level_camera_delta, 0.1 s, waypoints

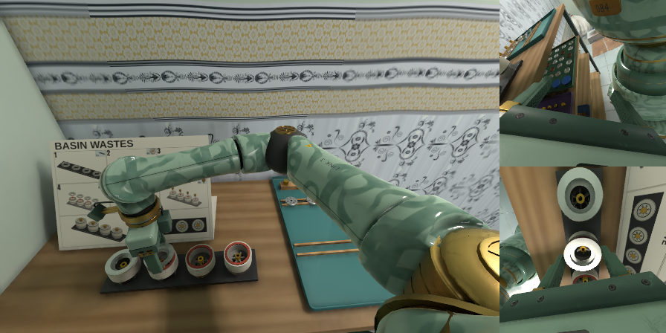R -209 421 285, 0 100 1, -25 -1 97, 65. L -141 523 9, 84 45 30, -6 63 -77, 110. Base. Head -43 33. Camera 504, 0 54 84, 100 0 0

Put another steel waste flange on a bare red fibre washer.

R501507501500500500495 L500499500501501501500 B500500500 E500502
